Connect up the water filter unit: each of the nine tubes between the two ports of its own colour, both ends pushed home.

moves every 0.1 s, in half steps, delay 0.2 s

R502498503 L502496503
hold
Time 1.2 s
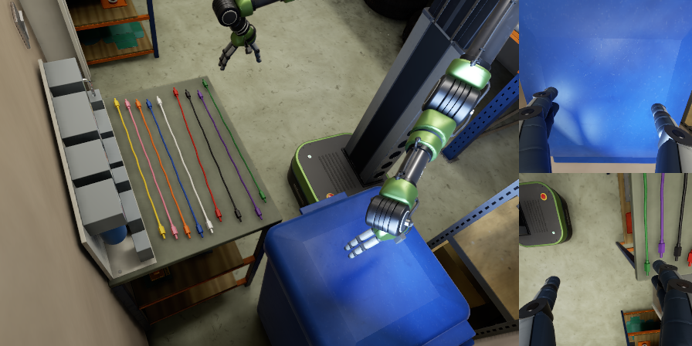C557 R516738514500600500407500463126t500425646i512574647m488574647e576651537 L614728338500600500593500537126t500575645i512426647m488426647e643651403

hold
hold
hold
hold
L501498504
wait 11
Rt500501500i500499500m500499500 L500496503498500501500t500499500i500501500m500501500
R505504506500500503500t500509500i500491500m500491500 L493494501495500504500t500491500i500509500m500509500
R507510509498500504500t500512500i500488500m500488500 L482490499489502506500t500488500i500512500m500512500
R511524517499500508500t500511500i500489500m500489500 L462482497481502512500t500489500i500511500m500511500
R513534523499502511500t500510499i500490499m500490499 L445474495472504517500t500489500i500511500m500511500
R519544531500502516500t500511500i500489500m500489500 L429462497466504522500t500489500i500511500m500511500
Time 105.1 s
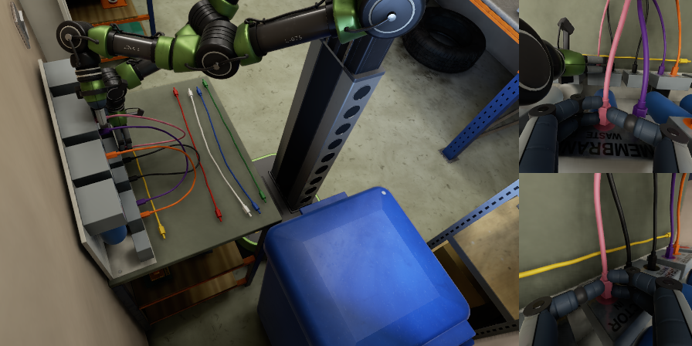C557 R426763421521580443538440430004t500490626i512510630m488513632e490678483 L421714411497600499541500409004t500510625i512489632m488487631e501648419

hold
hold
Rt500520484i500481488
Rt500514490i500487492m500484489 Lt500486491i500515489m500516490
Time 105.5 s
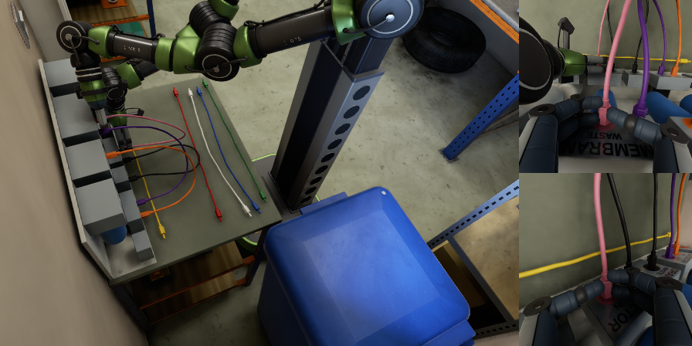C557 R426763421521580443538440430004t500490626i512510630m488513632e491679484 L421714411497600499541500409004t500510625i512489632m488487631e501649419

Rt500503498i500497497m500495495 Lt500498499i500504495m500505496
Rt500493503i500505500m500503498 Lt500507504i500496499m500497499
R503498500t500492504i500507501m500504499 Lt500508504i500494499m500496499
Rt500491504i500507501m500504499 Lt500509504i500493500m500496499
Rt500495502i500504501m500503500 Lt500505502i500496500
Rt500499500i500501500m500501500 Lt500501500i500499500m500499500
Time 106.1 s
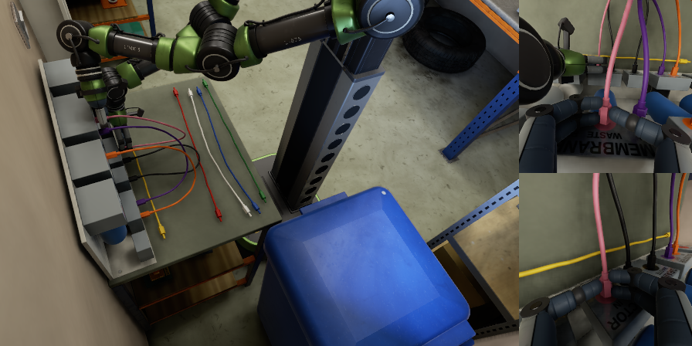C557 R426763421521580443538440430013t500484629i512515630m488515630e491679484 L421714412497600499541500409014t500516629i512485630m488485630e501649419

hold
hold
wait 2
R503496500 L504496499
R504492505 L506486501499500506500
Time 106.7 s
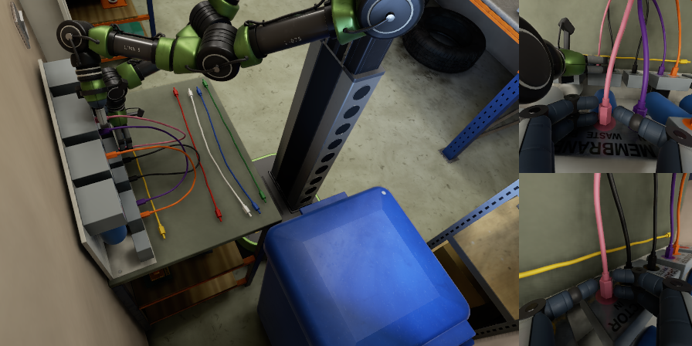C557 R426763421521580443538440430018t500482630i512517630m488517630e491679484 L421714411497600499541500409018t500518629i512483630m488483630e501649419

R503486510 L510476503500500513500
R506478518 L515472503502500522500
R511474524 L522474505505500529500
R519470534 L529474508506500533500
R523470543 L539472507507500538500
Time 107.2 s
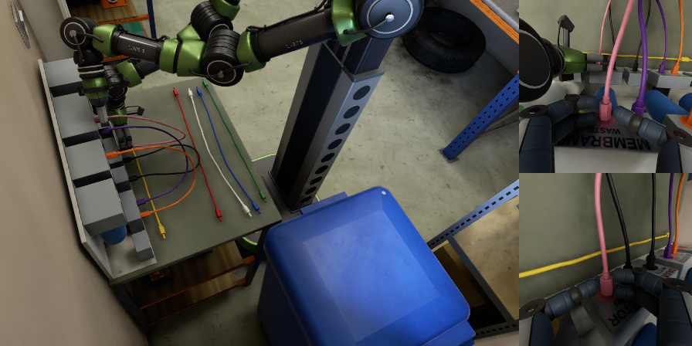C557 R426761423521580443538440430017t500482630i512517630m488517630e493680486 L422711412490599499541503409018t500518629i512483630m488483630e508658418

R526470556501500502500 L560464496507502541500
R522474567501500504500 L588458482507502545500
R520476574502500506500 L614454464509502544500
R518476578502500506500 L630454449511502543500
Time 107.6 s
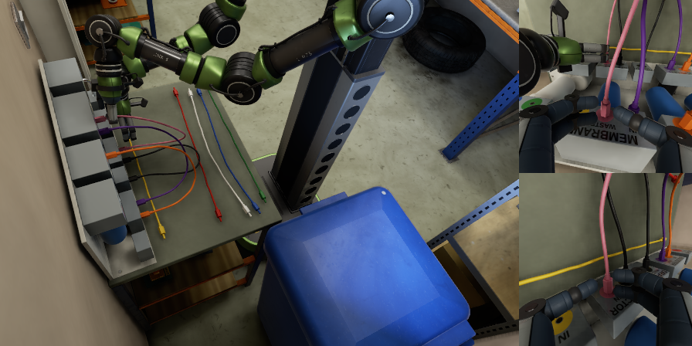C557 R429757430520580443539440430017t500482630i512517630m488517630e500685492 L427706413469595503538515409018t500518629i512483630m488483630e524673417

R518476578502500506500 L630466429511504530500
R516478579502500506500 L622486412510504515500
R512480580502500506500 L602510394509504495500
R506484582502500506500 L585532385508502481500
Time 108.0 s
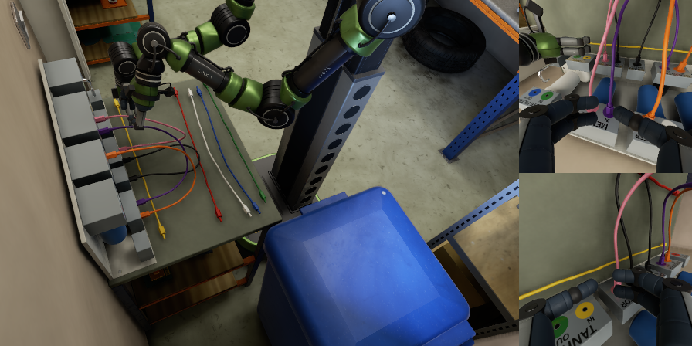C557 R432753442517581444541442429017t500482630i512517630m488517630e508688498 L446700405450586508532528410018t500518629i512483630m488483630e548686411

R496488579502500506500 L568550380509502473500
R485492578502500509500 L561564381509504470500
R470498572502500509500 L552578385511504471500
R460506565502500509500 L541594394510502477500
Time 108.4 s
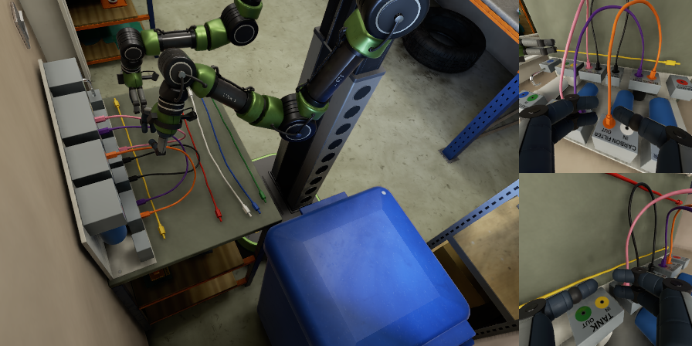C557 R432751455515582445542444429017t500482630i512517630m488517630e513689503 L460705387458590514533529410018t500518629i512483630m488483630e554688406

R448514554503502508500 L528612409510502484500
R438520544503502508500 L513626426509502493500
R432522533503502508500 L498636446510502500500
R431524526503500508500 L488642461509500505500
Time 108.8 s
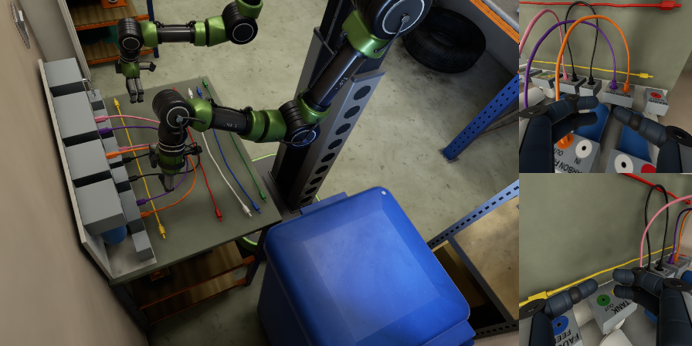C557 R425752465511583446544447428017t500482630i512517630m488517630e510689504 L466720370470593520535531412018t500518629i512483630m488483630e555688401

R436522519503500508500 L481642472508500507500
R444520516502500506500 L478638479507498509500
R456516512 L480618485505500509500
R466512509501500504500 L484594490503498508500
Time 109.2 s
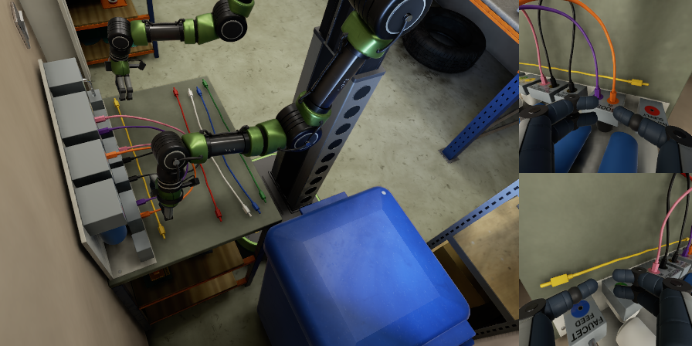C557 R414756469508584447546450427017t500482630i512517630m488517630e501686503 L464743364469591526534536413018t500518629i512483630m488483630e555687399

L491558495502500506500
R492502503
hold
hold
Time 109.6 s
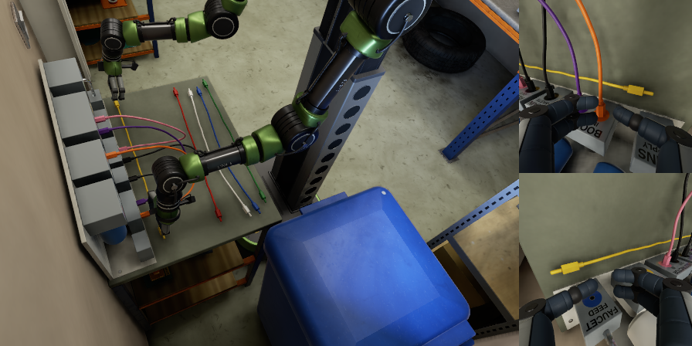C557 R409758470506585447547451427017t500482630i512517630m488517630e497685503 L461758362465589528533540414018t500518629i512483630m488483630e552686397

L503500500
hold
hold
hold
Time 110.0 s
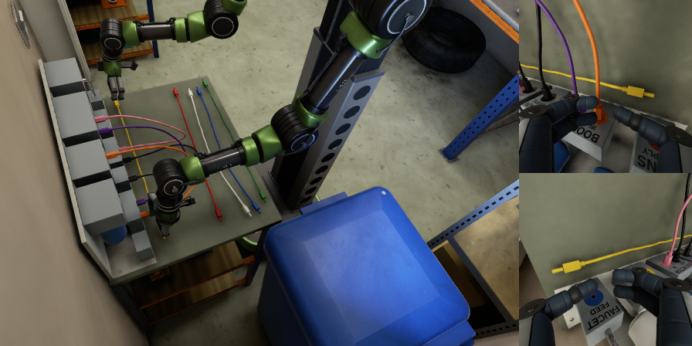C557 R409758470506585447547451427017t500482630i512517630m488517630e497685503 L461758362465589528533540414018t500518629i512483630m488483630e552686397

R495514497t500498500i500502500m500502500 L495514497497502505500t500502500i500498500m500498500
R487532493500498500500 L488532494493504513500
R480552490500496500500 L483554491490506520500
R479562489500494500500 L483564491490506523500
R488556494 L491558495
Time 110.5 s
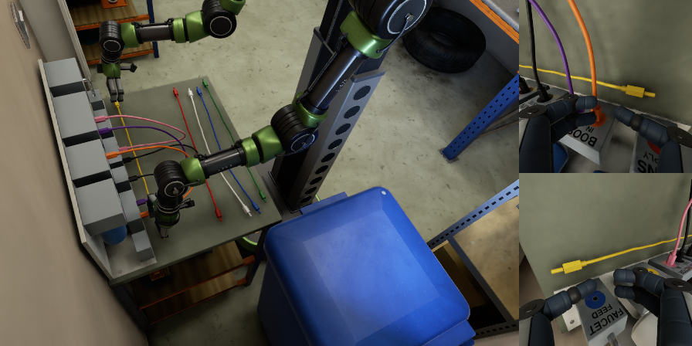C557 R407762469507585447548451427021t500480630i512519631m488518630e494683502 L459762361461588526529539413021t500520629i512482630m488482630e553686397

R503544500 L504550502m500498503
R516528508 L517546509m500498506
R524516511 L527540515498500497500i500503502m500497508
R532508515 L537536522i500504502m500496509
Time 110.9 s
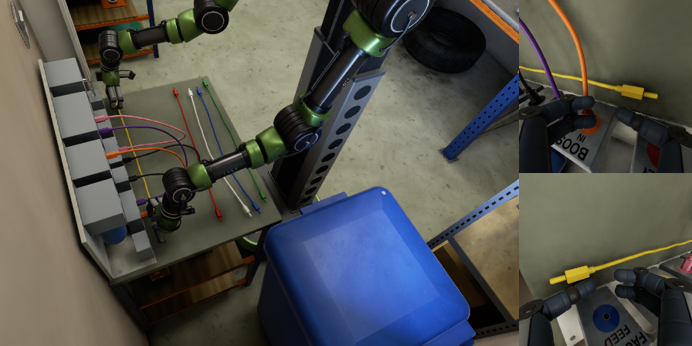C557 R407770469508584447550451429021t500480630i512519631m488519631e488681501 L459766360453584525524540411022t500520629i512478629m488484625e554686397

R536502517 L541526526i500504502m500493510
R539492517 L548520531m500493509
R536480517 L538498529m500492509
R523454513500502500500 L530470522498498497500t500503502m500492505
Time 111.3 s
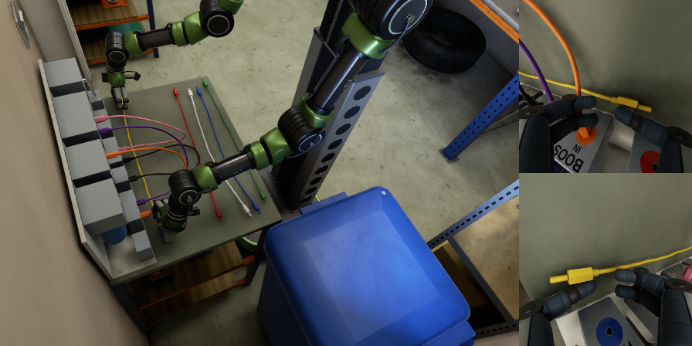C557 R411771472508585447549451428021t500480630i512519631m488519631e496684503 L463769361453585525524540411018t500518628i512482631m488484631e559688400

R511434507500508500500 L517444512498494497500i500499500
R501438504502520499500 L507442502500480497500m500493502
R501458504503534498500 L503456498502466496500m500495500
R499478506505544496500 L505478496503456495500m500501497
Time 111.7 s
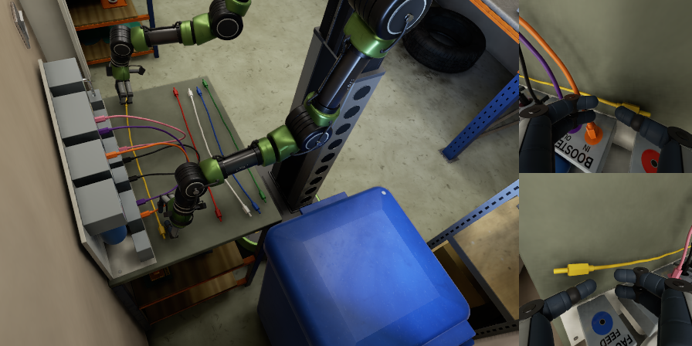C557 R414763473505585447546451426021t500480630i512519631m488519631e502687504 L466763364454586523528538412024t500521630i512482631m488478636e564689403

R501490507508550497500 L506488495503452495500m500504496
R501494507508550497500 L506492495505450496500i500499499m500504496
R502494509508552497500 L508492494505450496500
R502494509506550495500 L506494495506450495500
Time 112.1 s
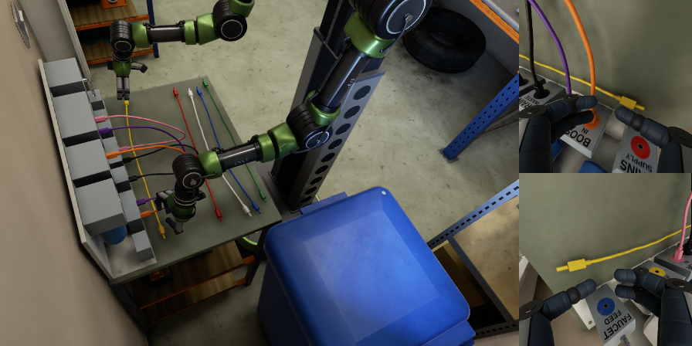C557 R413760474494587450525453415021t500480630i512519631m488519631e505687504 L467760363452587513550539423023t500521630i512481631m488479632e563689403

R502494509506552495500 L506494495505450493500
R501494507506550495500 L506494495505450493500
R501494507508552497500 L506494495505450493500
R501494507508550497500 L508494494503450495500
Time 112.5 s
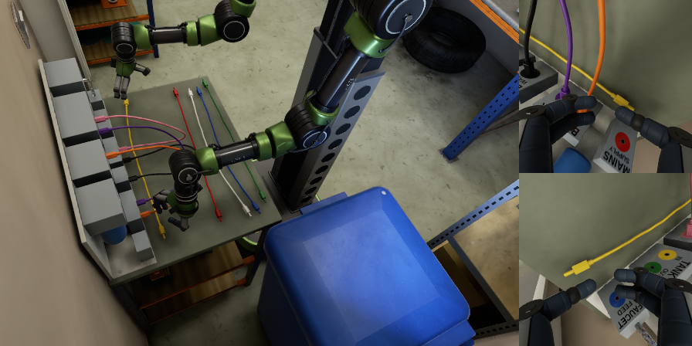C557 R413759476483589457499456410021t500480630i512519631m488519631e506688503 L468759362452588502570540441023t500521630i512481630m488480631e561689403

R501494507508550497500 L506494495505450496500
R501494507508550497500 L508496497505450496500
R501494507508552497500 L506496495506450495500
R501494507505552496500 L506494495505450493500
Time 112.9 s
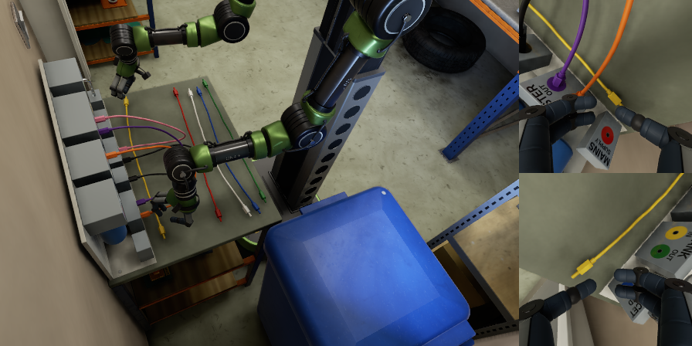C557 R413759477474591467473460412021t500480630i512519631m488519631e505687502 L469758361455589491585539464023t500521630i512481630m488480631e559688402

R499494506505552496500 L505494493505450493500
R499494506506550495500 L506494495505450493500
R501494507506550495500 L506494495505450496500
R501494507508550497500 L506494495505450496500
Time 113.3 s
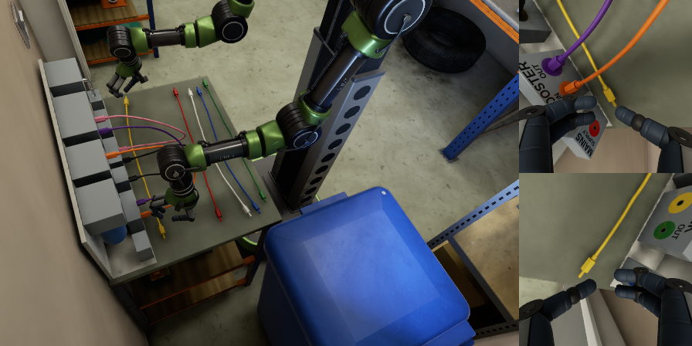C557 R412758478468592478448463423021t500480630i512519631m488519631e503687501 L470758359462591482592537490023t500521630i512481630m488480631e555687401

R501494507508552497500 L508494494505450496500
R501494507508552497500 L505494493506450495500
R499494506506552495500 L505494493505450493500
R498494507506550495500 L505494493505450493500
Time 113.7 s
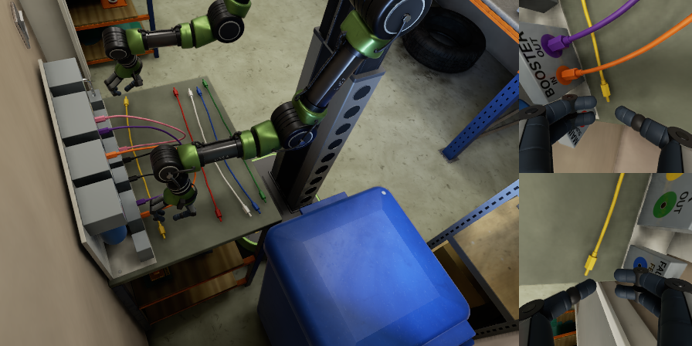C557 R412757480465593492428468439021t500480630i512519631m488519631e500686499 L470757358470592475592535516023t500521630i512481630m488480631e551686399

R499494506506550495500 L505494493503450495500
R498494507506550498500 L505494493505452496500
R499494506506548498500 L505494493505454496500
R499494506506542498500 L505494493505460496500
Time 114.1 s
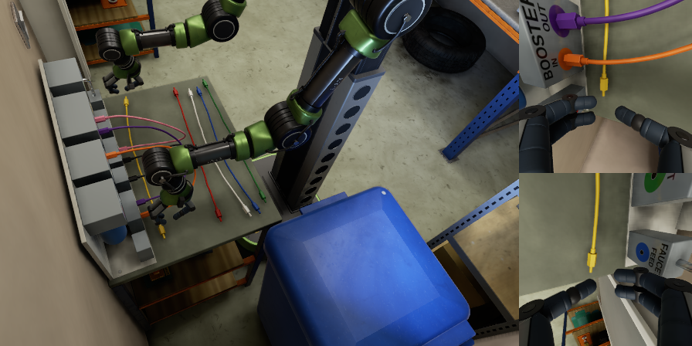C557 R411757481467594505413471460021t500480630i512519631m488519631e496684498 L471756357481593470585531542023t500521630i512481630m488480631e547684397

R501494504505532496500 L505496496505468496500
R501496504503520498500 L503496498503480498500
hold
R501498502500504500500
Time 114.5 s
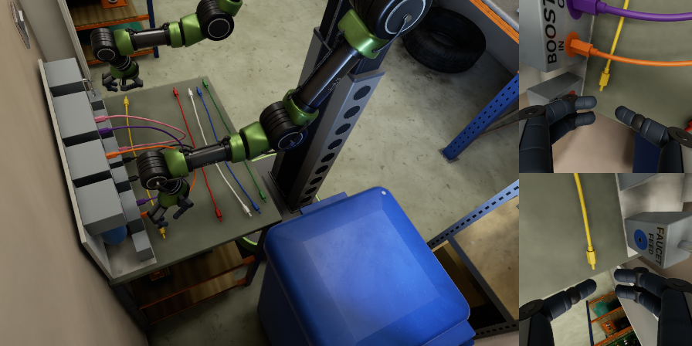C557 R411756482470594514406473478021t500480630i512519631m488519631e492682497 L472756356488594469576528558023t500521630i512481630m488480631e544683395

hold
hold
hold
L501498502500506503500
L501496502498512504500
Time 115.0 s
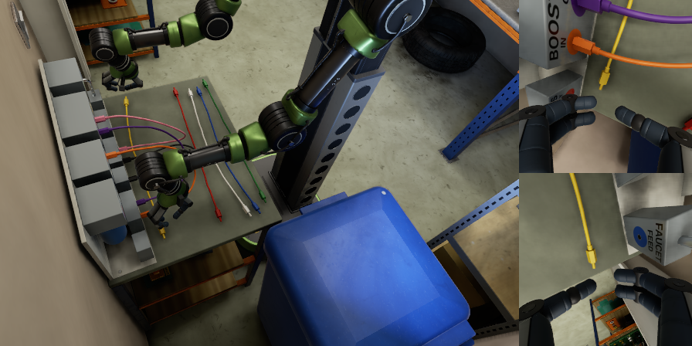C557 R411756482470594514406474479021t500480630i512519631m488519631e492682496 L472756356489595469575528560023t500521630i512481630m488480631e544683395

L500498503497526505500
L497500505498536504500
L495502507498546504500
L492502506500550503500
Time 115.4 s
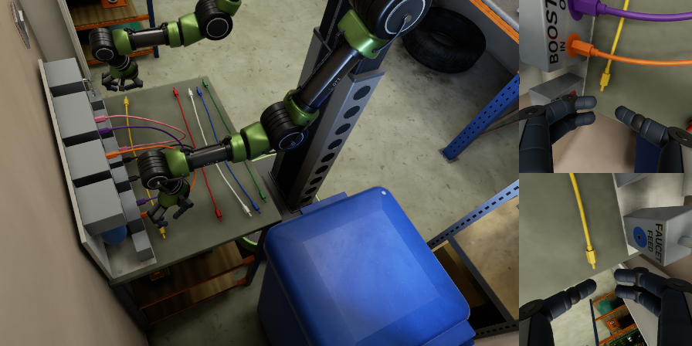C557 R411756482470594514406474479021t500480630i512519631m488519631e492682496 L471756356484594470581530551023t500521630i512481630m488480631e546684396

L494502505500552503500
L494502505500552503500
L494502505500554503500
L494502505500554503500
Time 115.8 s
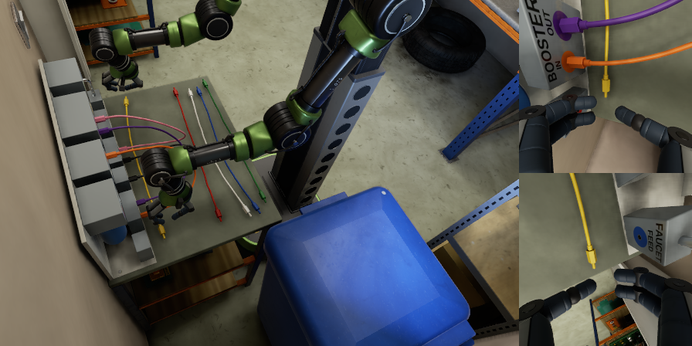C557 R411756482470594514406474479021t500480630i512519631m488519631e492682496 L470756357475594476591532527023t500521630i512481630m488480631e548685397

L494502505500552503500
L494502505498552504500
L494502505498552504500
L492502503499552506500
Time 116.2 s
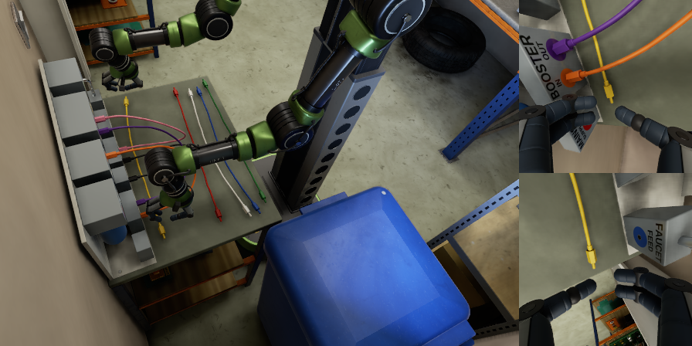C557 R411756482470594514406474479021t500480630i512519631m488519631e492682496 L468757358467593484594533499023t500521630i512481630m488480631e550685398

L492502503499552506500
L492502503499552506500
L494502505498552504500
L494502505498552504500
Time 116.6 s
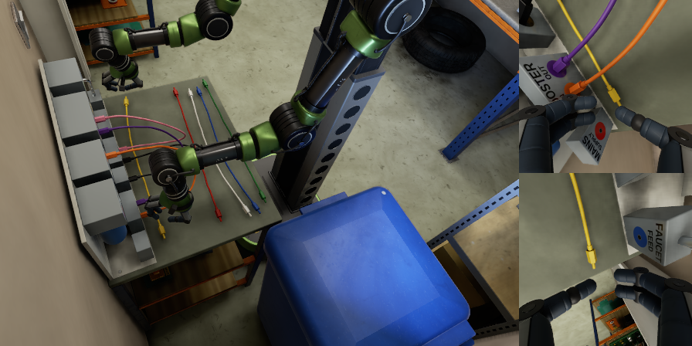C557 R411756482470594514406474479021t500480630i512519631m488519631e492682496 L466757359461592495589536472023t500521630i512481630m488480631e552686399

L492502503498552504500
L492500503499552506500
L491500505499552506500
L491500505499552506500
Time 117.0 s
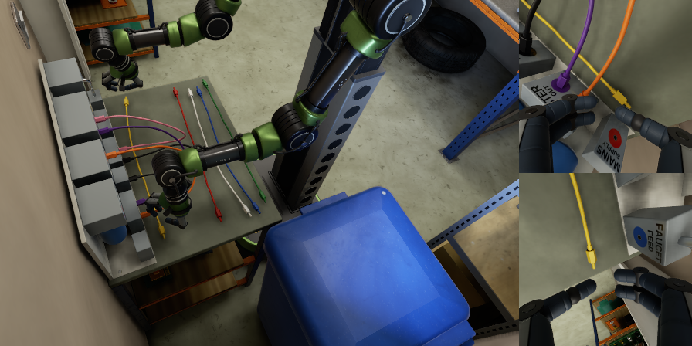C557 R411756482470594514406474479021t500480630i512519631m488519631e492682496 L465758360459591506577537448023t500521630i512481630m488480631e553687399

L491502505498552504500
L491502505498552504500
L492502503498552504500
L492500503499550506500
